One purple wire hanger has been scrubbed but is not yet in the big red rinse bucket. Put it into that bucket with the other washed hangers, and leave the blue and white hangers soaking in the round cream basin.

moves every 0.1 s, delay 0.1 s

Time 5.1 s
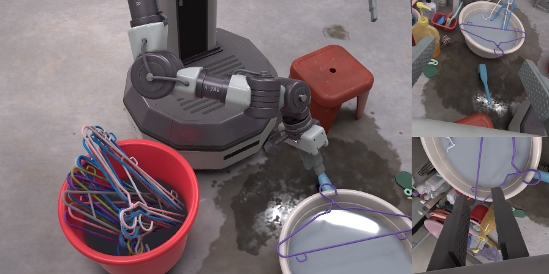C554 R575726387540587470449548571026e481667412 L637692490501547412400498498104e638597560

R500523500e501522500 Le503502487
R499524501e501523501 Le503503487
R499522501e501522500 Le502502487
R499522501e501522500 Le501503487
R499520500e501522500 Le500503488
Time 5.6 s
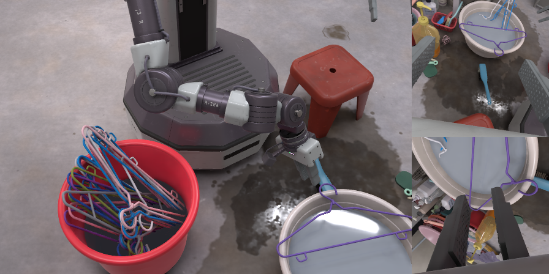C554 R575739387540587470449548571026e481678412 L636692490501547412400498498104e640598553

R499522500e501523501 Le500503488
R500521500e501522500 Le499503489
R500521500e501522500 Le498503489
R499521500e501522500 Le497503489
R499521500e501522500 Le497504489
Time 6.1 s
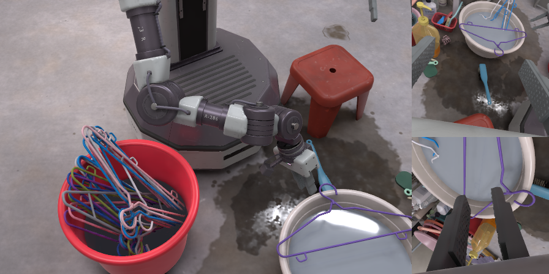C554 R575751387540587470449548571026e481689412 L637692490501547412400498498104e640599546

R499521500e501522500 Le496504490
R500520500e501522500 Le495504490
R500518500e502521500 Le495504491
R500517501e502521500 Le494504491
R500516500e502521500 Le494504491
